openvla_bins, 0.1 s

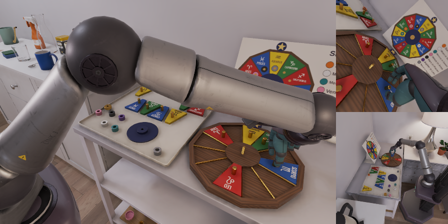R 295 122 535, 11 85 52, 30 -52 80, 26, tips 15 27 124, 24 67 125, 6 68 126, -10 41 62, -21 39 57. Base. Camera 462, -3 -84 -55

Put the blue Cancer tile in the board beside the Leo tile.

119 120 132 128 128 128 69 128 128 128 128 128 128 128 128 128 128 128 129 128 128 128 128 128 128
